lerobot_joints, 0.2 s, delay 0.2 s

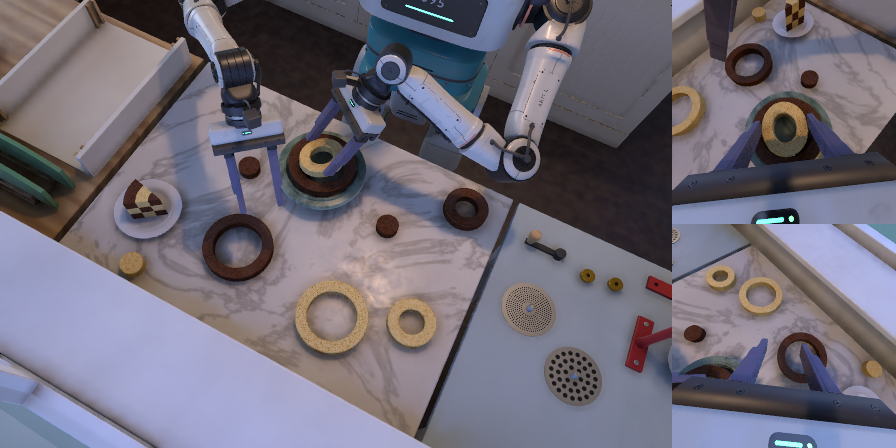R joints 74 45 -60 97 -106 76 11, 598 -165 1022, 46 34 -82, 60 -80 0, 61. L joints 65 6 -68 113 -134 94 47, 418 -113 974, 39 -37 -84, -69 -72 0, 84. Torso joints 367. Base. Camera 980 111 1914, -40 -13 -91, -39 92 4
{"right_j1.pos": 73.7, "right_j2.pos": 45.0, "right_j3.pos": -59.5, "right_j4.pos": 97.5, "right_j5.pos": -106.0, "right_j6.pos": 75.8, "right_j7.pos": 10.8, "right_grip.pos": 47, "left_j1.pos": 65.1, "left_j2.pos": 6.3, "left_j3.pos": -68.4, "left_j4.pos": 112.9, "left_j5.pos": -133.7, "left_j6.pos": 94.4, "left_j7.pos": 47.1, "left_grip.pos": 66, "t1.pos": 367.0, "forward.pos": 0.0, "left.pos": 0.0, "turn_left.pos": 0.0}

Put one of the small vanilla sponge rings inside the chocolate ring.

{"right_j1.pos": 73.7, "right_j2.pos": 45.0, "right_j3.pos": -59.5, "right_j4.pos": 97.5, "right_j5.pos": -106.0, "right_j6.pos": 75.8, "right_j7.pos": 10.9, "right_grip.pos": 47, "left_j1.pos": 63.7, "left_j2.pos": 7.0, "left_j3.pos": -70.0, "left_j4.pos": 113.4, "left_j5.pos": -135.4, "left_j6.pos": 93.2, "left_j7.pos": 47.5, "left_grip.pos": 65, "t1.pos": 367.0, "forward.pos": -0.2, "left.pos": 0.0, "turn_left.pos": 0.0}
